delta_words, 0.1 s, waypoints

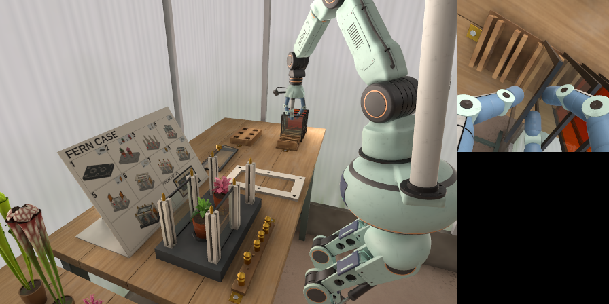R 298 371 1204, 0 100 0, 40 0 92, 22, tips 0 -19 147, 16 10 146, -16 9 146. Base. Camera 504, -1 42 91, 100 2 0

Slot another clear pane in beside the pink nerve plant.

R right 0 tipaway 0 close 2t500503500i498499500m502499500 B500500500
